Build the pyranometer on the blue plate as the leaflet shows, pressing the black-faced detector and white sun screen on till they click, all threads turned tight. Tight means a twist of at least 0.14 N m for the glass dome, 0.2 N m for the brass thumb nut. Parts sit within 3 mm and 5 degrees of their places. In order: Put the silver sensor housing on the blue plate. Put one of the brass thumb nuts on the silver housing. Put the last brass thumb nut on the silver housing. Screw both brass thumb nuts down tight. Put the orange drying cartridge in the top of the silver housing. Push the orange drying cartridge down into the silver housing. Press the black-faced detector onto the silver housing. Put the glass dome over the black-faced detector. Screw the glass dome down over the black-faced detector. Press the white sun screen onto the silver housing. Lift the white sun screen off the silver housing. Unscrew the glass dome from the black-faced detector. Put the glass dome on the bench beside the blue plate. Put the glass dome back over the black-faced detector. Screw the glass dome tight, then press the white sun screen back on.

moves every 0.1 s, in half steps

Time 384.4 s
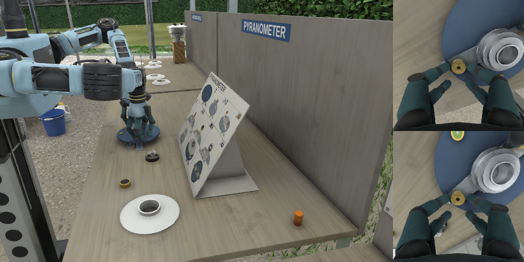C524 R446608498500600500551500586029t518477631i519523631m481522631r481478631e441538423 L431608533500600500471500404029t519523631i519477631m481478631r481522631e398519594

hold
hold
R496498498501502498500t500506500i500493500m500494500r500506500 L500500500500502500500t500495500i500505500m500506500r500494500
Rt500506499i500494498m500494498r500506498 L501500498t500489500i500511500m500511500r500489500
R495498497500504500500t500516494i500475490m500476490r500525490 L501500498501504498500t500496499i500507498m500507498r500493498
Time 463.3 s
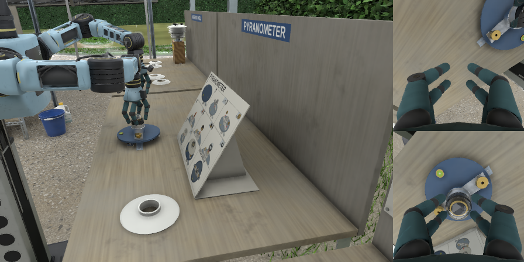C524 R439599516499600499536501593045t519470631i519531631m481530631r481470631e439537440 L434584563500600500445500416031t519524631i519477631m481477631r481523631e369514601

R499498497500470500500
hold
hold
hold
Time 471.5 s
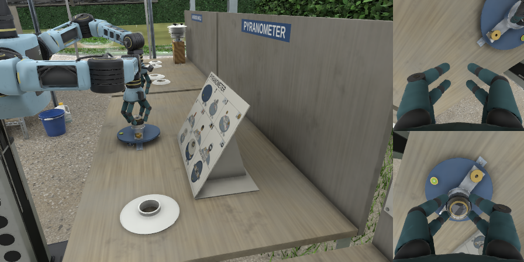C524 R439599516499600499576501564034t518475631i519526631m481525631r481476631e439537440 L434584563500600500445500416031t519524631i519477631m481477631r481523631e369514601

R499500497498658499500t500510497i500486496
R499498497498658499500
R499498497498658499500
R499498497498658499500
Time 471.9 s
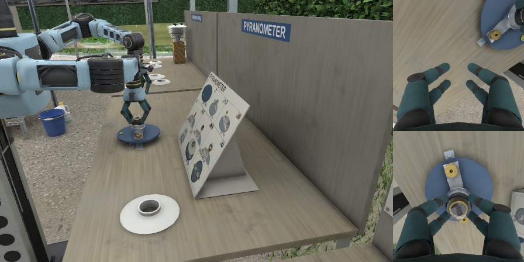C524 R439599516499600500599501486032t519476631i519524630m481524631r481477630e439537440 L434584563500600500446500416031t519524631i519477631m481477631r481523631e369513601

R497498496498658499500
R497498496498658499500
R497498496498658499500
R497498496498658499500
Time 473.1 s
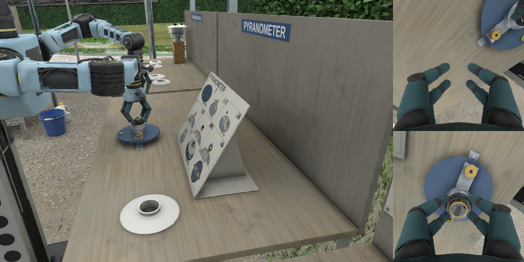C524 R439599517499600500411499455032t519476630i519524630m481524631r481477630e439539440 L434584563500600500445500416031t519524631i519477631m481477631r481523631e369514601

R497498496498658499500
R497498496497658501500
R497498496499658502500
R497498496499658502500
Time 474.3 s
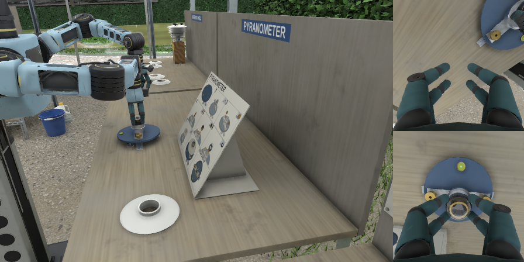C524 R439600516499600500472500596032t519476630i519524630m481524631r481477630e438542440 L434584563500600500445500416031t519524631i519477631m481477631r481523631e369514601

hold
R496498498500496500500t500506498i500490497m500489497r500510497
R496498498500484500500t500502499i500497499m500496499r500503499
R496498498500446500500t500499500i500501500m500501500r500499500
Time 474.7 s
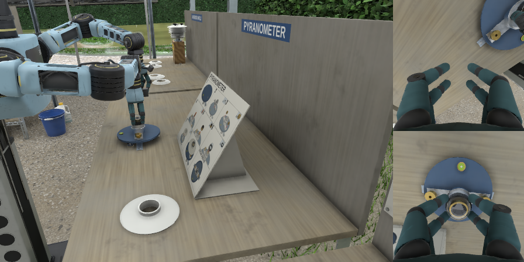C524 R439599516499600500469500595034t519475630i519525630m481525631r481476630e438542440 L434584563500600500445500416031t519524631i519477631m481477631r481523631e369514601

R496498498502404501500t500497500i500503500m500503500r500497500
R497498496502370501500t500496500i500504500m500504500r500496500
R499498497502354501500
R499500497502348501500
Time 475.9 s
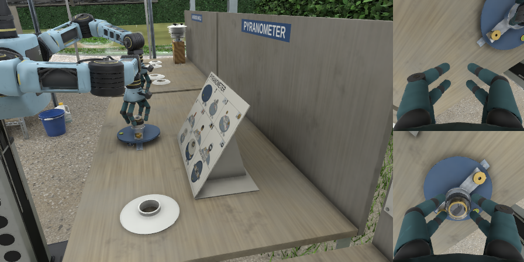C524 R438599516499600499451499413045t519470631i519530631m481530631r481470630e439539440 L434584563500600500445500416031t519524631i519477631m481477631r481523631e369514601

R499500497502346501500
R499498497502346501500
R499498497502354501500
R499498497502392501500
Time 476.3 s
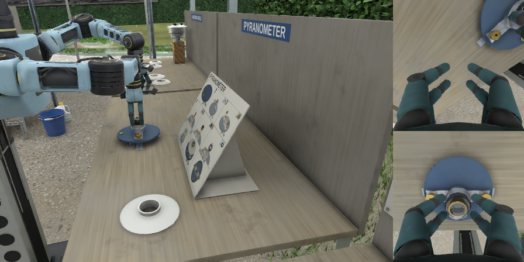C524 R438599516499600499528499404045t519470631i519530631m481530631r481470630e439539440 L434584563500600500445500416031t519524631i519477631m481477631r481523631e369514601

R498498499502436501500
hold
hold
hold
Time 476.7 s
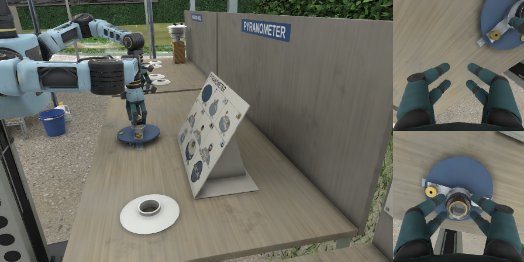C524 R438599516499600499546500411045t519470631i519530631m481530631r481470630e439538440 L434584563500600500445500416031t519524631i519477631m481477631r481523631e369514601

hold
R499500497501504498500t500505500i500494500m500496501r500504501
R499500497501514498500
R497500496500556500500t500505499i500494499m500495500r500505500e501492498
R497498496500600500500t500504500i500496500m500495500r500505500
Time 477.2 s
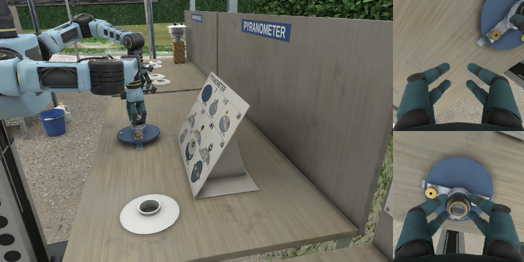C524 R439599516499600500539500408036t519474631i519526631m481527631r481473631e439538440 L434584563500600500445500416031t519524631i519477631m481477631r481523631e369514601

R497498496498636499500t500503499i500495499m500496499r500504499
R497498496498652499500t500506499i500490498m500492498r500508498
R497498496498660499500t500510497i500485495m500487496r500513496
R498498499498662499500t500511497i500485495m500486496r500514496
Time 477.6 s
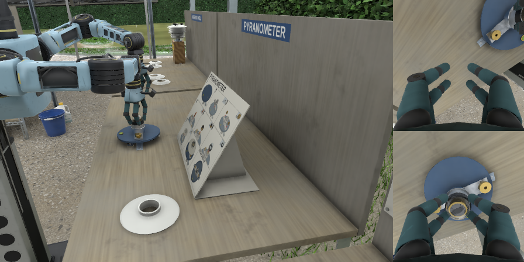C524 R438599516499600500466500406033t519475631i519524631m481524631r481475631e439538440 L434584563500600500445500416031t519524631i519477631m481477631r481523631e369514601

R498498499498662499500m500488496
R498498499498662499500
R499498497498662499500
R499498497498664499500
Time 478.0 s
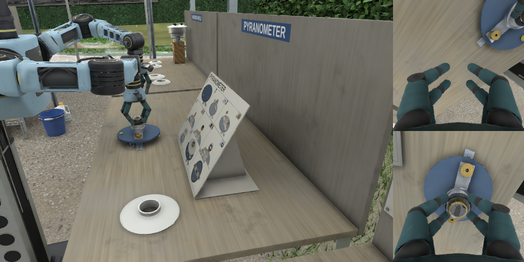C524 R438600516499600500406499465032t519476631i519523631m481524631r481476631e439538440 L434584563500600500445500416031t519524631i519477631m481477631r481523631e369514601

R499498497498664499500
R499498497498656499500t499506498i500491497m500492498r500508498
R499498497500616500500t499507499i500489497m500490498r500509498
Rt500508498i500488496m500489497r500511497
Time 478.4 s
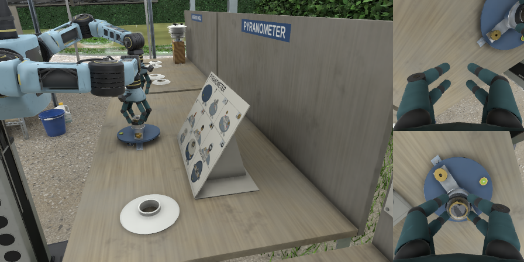C524 R439600516500600500410500544031t519476631i519523631m481525631r481476631e439539440 L434584563500600500446500416031t519524631i519477631m481477631r481523631e369514601

Rt500509498i500487496m500486496r500512496
R498498499r500513496
Rm500485496
hold
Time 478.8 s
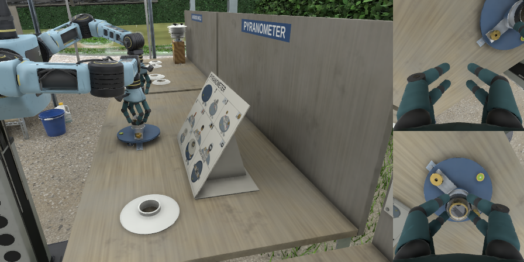C524 R438600516500600500416500554028t519477630i519522630m481525631r481475631e439540440 L434584563500600500445500416031t519524631i519477631m481477631r481523631e369514601

Rt500505498i500491497m500489497r500510497
Rt500502499i500497499m500496499r500503499
R500498500500504500500t500499500i500501500m500501500r500499500
Rt500497500i500503500m500503500r500497500
Rt500495500i500505500m500505500r500496500
Rt500490500i500511500m500509500r500491500
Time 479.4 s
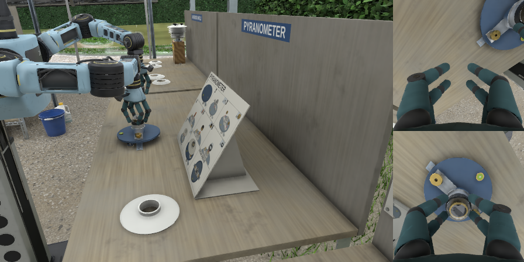C524 R438599516499600500417500555035t519474630i519525631m481528631r481472631e439539440 L434584563500600500445500416031t519524631i519477631m481477631r481523631e369514601

Ri500512500m500506500r500494500
Ri500508500
Ri500502500
hold
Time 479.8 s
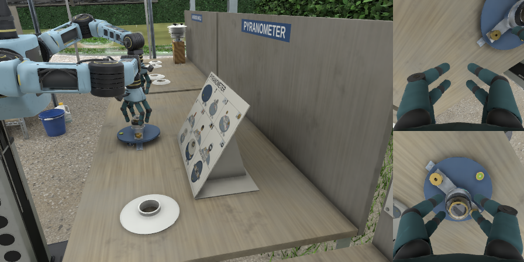C524 R439599516499600500417500556053t519466630i519535631m481534631r481466631e439539440 L434584563500600500445500416031t519524631i519477631m481477631r481523631e369514601

R499496497
R499480497
R499460497
R498442495
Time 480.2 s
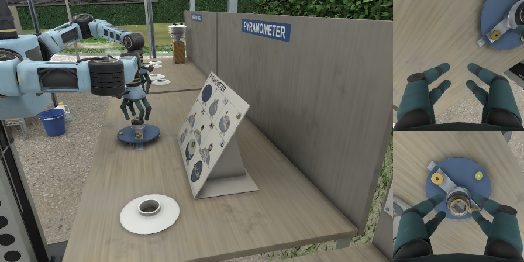C524 R439596516500600500417500556053t519466630i519535631m481534631r481466631e439539440 L434584563500600500446500416031t519524631i519477631m481477631r481523631e369514601

R499432488
R506436470
R513446442
R522464409
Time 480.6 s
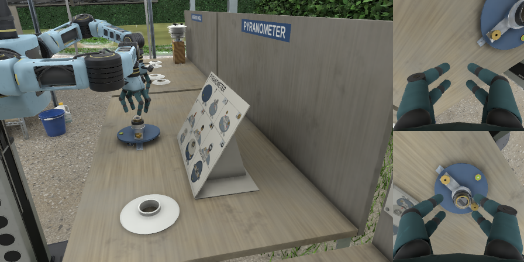C524 R440587512500600500417500556053t519466630i519535631m481534631r481466631e439534436 L434584563500600500445500416031t519524631i519477631m481477631r481523631e369514601

R530478379
R534490361
R535498350
R535506346
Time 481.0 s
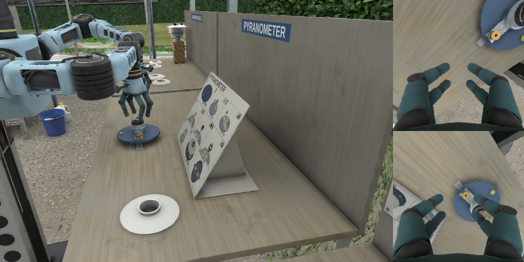C524 R445585491500600501417499556053t519466630i519534631m481534631r481466631e438534417 L434584563500600500445500416031t519524631i519477631m481477631r481523631e369514601

R535510346
R537512347497500501500
R537512347
R537512347
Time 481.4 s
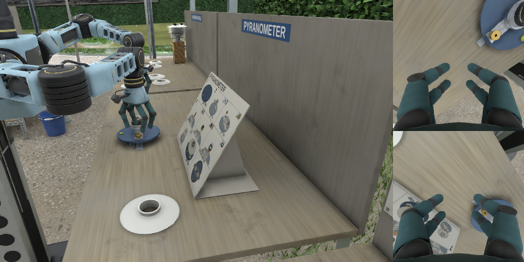C524 R451587468499600501417499555053t519466630i519534631m481534631r481466631e430535396 L434584563500600500445500416031t519524631i519477631m481477631r481523631e369514601

R535512346
R535512346
R537512347
R537512347
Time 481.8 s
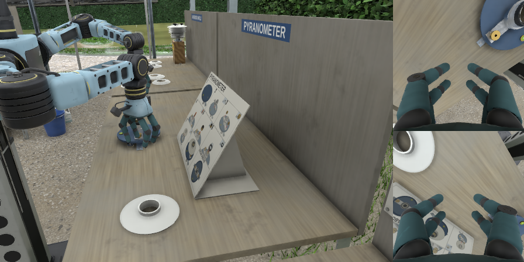C524 R457589444499600501417499555053t519466630i519534631m481534631r481466631e418535380 L434584563500600500445500416031t519524631i519477631m481477631r481523631e369514601

R537512347
R536514348
R536516348
R534522352
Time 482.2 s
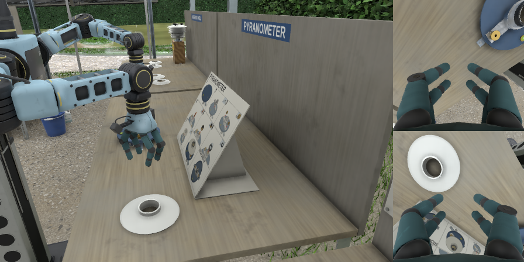C524 R463591421499600500417499555053t519466630i519534631m481534631r481466631e406535371 L434584563500600500445500416031t519524631i519477631m481477631r481523631e369514601

R533528358
R528538378
R522546404
R512550439
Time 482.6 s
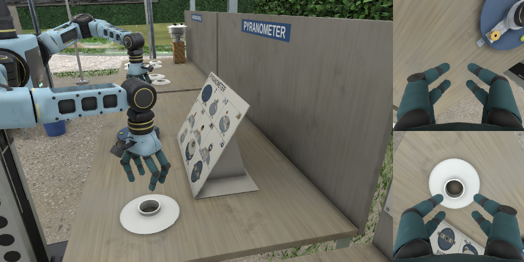C524 R467597402499600500417499555053t519466630i519534631m481534631r481466631e400535368 L434584563500600500445500416031t519524631i519477631m481477631r481523631e369514601

R505550467
R500536487
hold
hold
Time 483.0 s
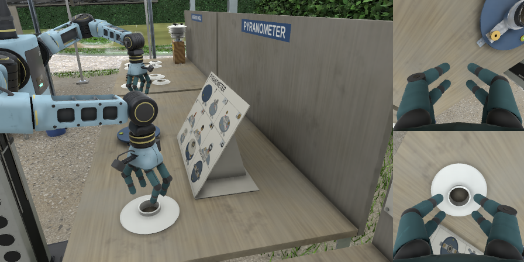C524 R468603399499600500417499555053t519466630i519534631m481534631r481466631e399535368 L434584563500600500446500416031t519524631i519477631m481477631r481523631e369514601

hold
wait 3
R498498504
R497498505
hold
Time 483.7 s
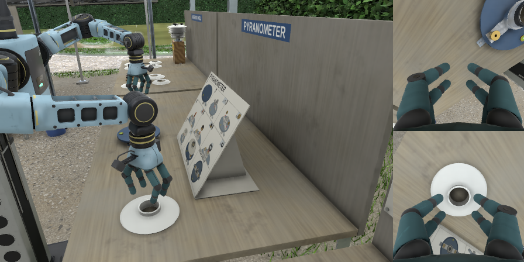C524 R468603399499600500417500555053t519466630i519534631m481534631r481466631e399535368 L434584563500600500445500416031t519524631i519477631m481477631r481523631e369514601

hold
hold
hold
R497512501t500495500i500505500m500505500r500495500
R497528501
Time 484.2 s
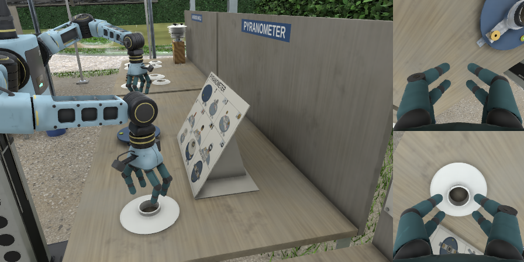C524 R468603400499600500417500555057t519463630i519536631m481536631r481464631e399535368 L434584563500600500445500416031t519524631i519477631m481477631r481523631e369514601

R496546500
R496558500
R496556500
R496546503
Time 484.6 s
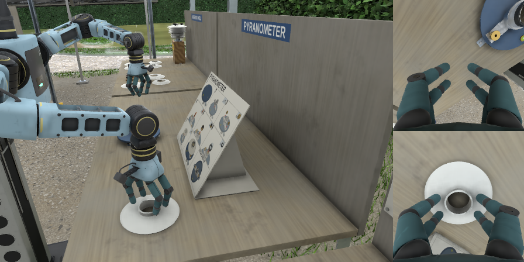C524 R467612400499600499417499555062t519461630i519539631m481538631r481462631e401537369 L434584563500600500445500416031t519524631i519477631m481477631r481523631e369514601

R496528503
R497514501
hold
hold
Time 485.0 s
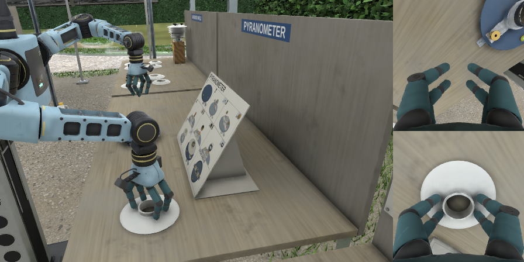C524 R467615400499600499417500555062t519461630i519539631m481538631r481462631e401537369 L434584563500600500445500416031t519524631i519477631m481477631r481523631e369514601

hold
R497498501t500506500i500495500m500495500r500505500
hold
Ri500495500m500495500r500505500
Rt500505500i500495500m500495500r500505500
Ri500495500m500495500r500505500
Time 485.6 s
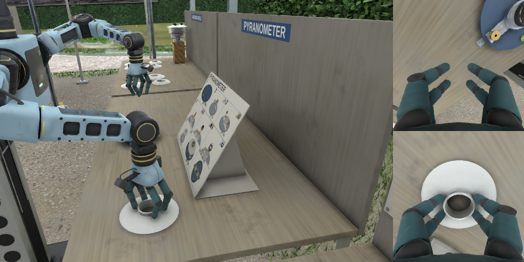C524 R467614400499600499417500555048t519469630i519533631m481533631r481467631e401537369 L434584563500600500445500416031t519524631i519477631m481477631r481523631e369514601

Rt500504500i500495500m500495500r500505500
Rt500504500i500501500m500495500r500505500
Rt500499501i500501500m500495500r500505500
Rm500495500r500505500
Rm500499500r500505500
Rr500505500
hold
Rt500506499i500491499m500490498r500508498
Rt500517496i500475494m500474493r500524493
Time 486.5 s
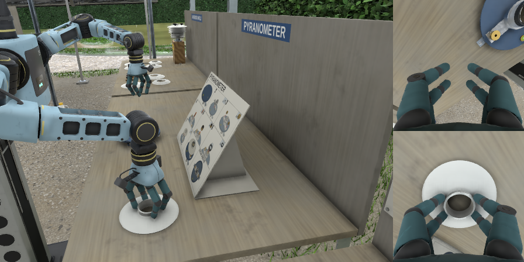C524 R467614400500600499417500555048t519469631i519533631m481532631r481471631e401537369 L434584563500600500445500416031t519524631i519477631m481477631r481523631e369514601

Rt500525491i500462486m500461484r500537484
Rt500526490i500460483m500460482r500538482
hold
Rt499524492
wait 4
R497498501
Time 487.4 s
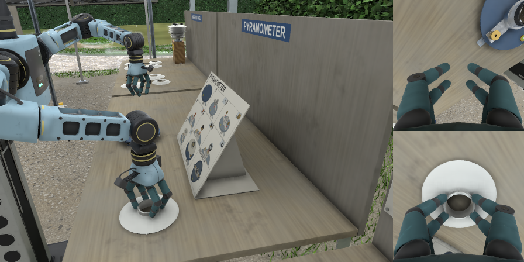C524 R467614400499600500417500555041t520473630i519531631m481529631r481474630e401537369 L434584563500600500445500416031t519524631i519477631m481477631r481523631e369514601

R497482501
R496462503
R496436513500498500500
R490416531500494500500
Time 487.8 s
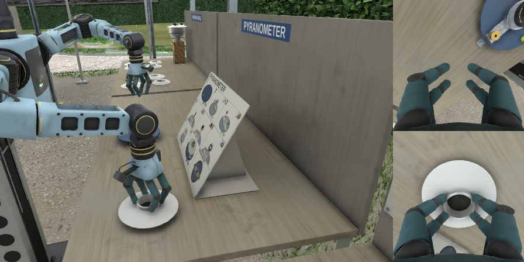C524 R467609401499600500417500555041t520473630i519531631m481529631r481474630e400537368 L434584563500600500445500416031t519524631i519477631m481477631r481523631e369514601

R482408560500490500500
R473412587500488500500e519490507
R467424613499484502500e533492514
R464436629499482502500e547494523
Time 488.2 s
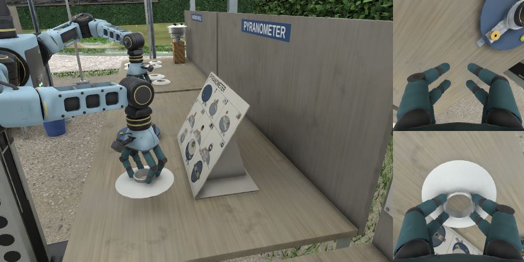C524 R464596414499600499413500549041t520473630i519531631m481529631r481474630e401535369 L434584563500600500445500416031t519524631i519477631m481477631r481523631e369514601

R459450638499480502500e558496531
R458458642502480501500e565496540
R457464644502480501500
R457466644502478501500
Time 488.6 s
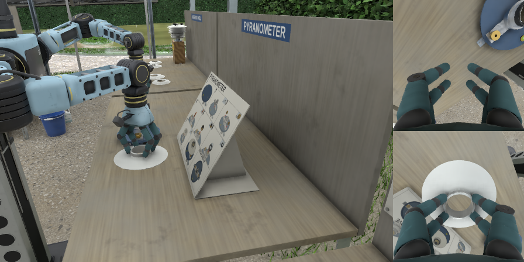C524 R458589435499600499408500540041t520473630i519530631m481529631r481474630e410534374 L434584563500600500446500416031t519524631i519477631m481477631r481523631e369514601

R457466644502478501500
R457468644502478501500
R457466644502478501500
R458468642500478500500e581490599
